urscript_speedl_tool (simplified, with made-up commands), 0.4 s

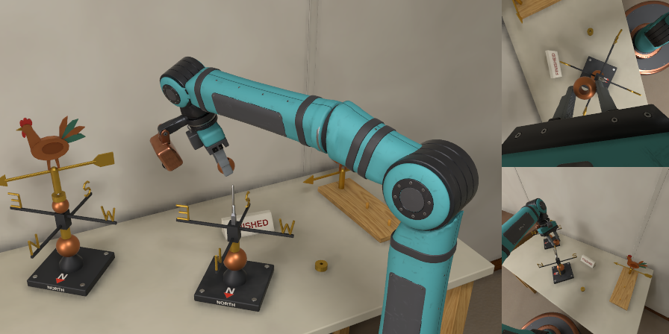R -67 672 1227, 32 94 12, 35 1 -94, 38. Camera 992, 0 48 88, 100 1 0

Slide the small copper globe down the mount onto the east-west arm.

speedl(in_tool([0.005, 0.042, 0.011, -0.03, 0.00, 0.11]), a=5)
rq_move(254)
